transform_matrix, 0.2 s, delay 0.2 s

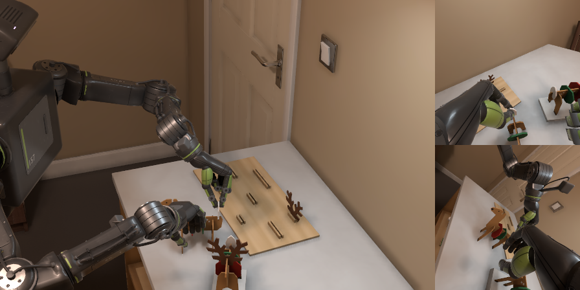R 505 -112 937, 24 24 -94, 0 97 25, 22, tips 15 28 124, 21 65 125, 4 65 125, -12 66 122, -28 68 109. L 561 26 942, 15 -39 -91, -94 -34 -1, 0, tips 15 -38 124, 17 -51 126, 6 -44 66, -10 -41 59, -21 -41 53. Base. Camera 793 -1266 1947, -15 83 -53, 98 19 1
right matrix: -0.970 -0.003 0.243 0.505 0.057 0.969 0.240 -0.112 -0.236 0.247 -0.940 0.937; gripper: 0.022; thumb: 0.015 0.028 0.124; index: 0.021 0.065 0.125; middle: 0.004 0.065 0.125; ring: -0.012 0.066 0.122; little: -0.028 0.068 0.109
left matrix: 0.307 -0.939 0.152 0.561 -0.853 -0.343 -0.393 0.026 0.421 -0.009 -0.907 0.942; gripper: 0.000; thumb: 0.015 -0.038 0.124; index: 0.017 -0.051 0.126; middle: 0.006 -0.044 0.066; ring: -0.010 -0.041 0.059; little: -0.021 -0.041 0.053
base: 0.000 0.000 0.000

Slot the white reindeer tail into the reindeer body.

right thumb: 0.016 0.029 0.124
left matrix: 0.313 -0.936 0.159 0.561 -0.855 -0.350 -0.383 0.025 0.414 -0.016 -0.910 0.935; thumb: 0.016 -0.044 0.122; index: 0.018 -0.045 0.124
